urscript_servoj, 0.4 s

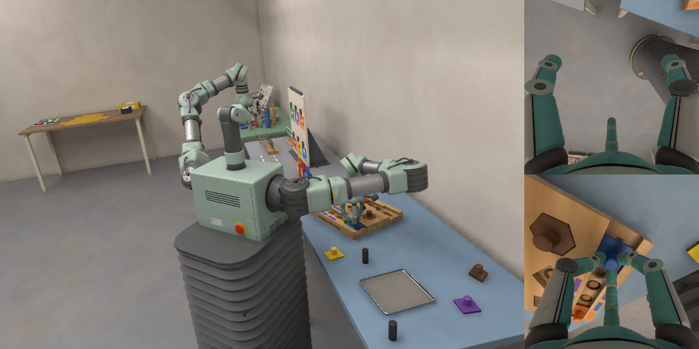R joints 95 55 -101 125 -122 99 70, 400 -249 877, 0 0 -100, -87 50 0, 16, tips 0 -17 146, 14 9 146, -13 7 146. L joints 140 36 -122 69 -103 133 -113, 503 317 1215, 0 0 -100, 0 -100 0, 142, tips 0 82 147, 71 -41 147, -71 -41 147. Torso joints 310. Base. Camera -870 -787 1648, 74 56 -37, 57 -82 -11
servoj([1.6665, 0.9550, -1.7651, 2.1859, -2.1290, 1.7356, 1.2137]) # right
rq_move(226) # right
set_thumb([0.000, -0.017, 0.146]) # right
set_index([0.014, 0.009, 0.146]) # right
set_middle([-0.013, 0.007, 0.146]) # right
servoj([2.4499, 0.6299, -2.1320, 1.2013, -1.8051, 2.3274, -1.9734]) # left
rq_move(0) # left
set_thumb([0.000, 0.082, 0.147]) # left
set_index([0.071, -0.041, 0.147]) # left
set_middle([-0.071, -0.041, 0.147]) # left
set_torso([0.310])
set_base([0.000, 0.000, 0.0000])

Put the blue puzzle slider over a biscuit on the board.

servoj([1.6793, 0.9281, -1.7843, 2.1721, -2.1153, 1.7150, 1.2343]) # right
rq_move(253) # right
set_thumb([0.000, -0.005, 0.141]) # right
set_index([0.000, -0.001, 0.138]) # right
set_middle([0.002, -0.001, 0.138]) # right
servoj([2.4498, 0.6305, -2.1315, 1.2024, -1.8051, 2.3268, -1.9724]) # left
set_base([0.000, 0.000, 0.0002])
